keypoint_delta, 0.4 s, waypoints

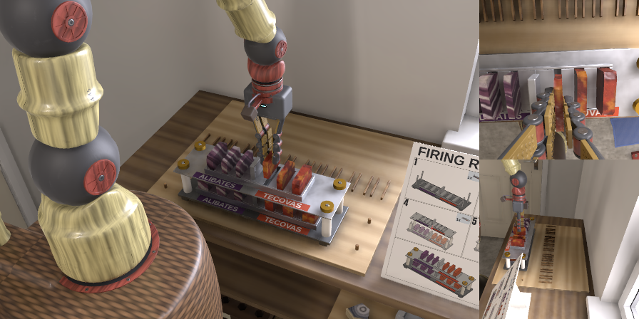R 13 767 948, 0 100 0, 88 0 -47, 9. Base. Camera 956, -5 63 77, 100 8 0

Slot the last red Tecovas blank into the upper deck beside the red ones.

R500501502508500496493500504 B500500500
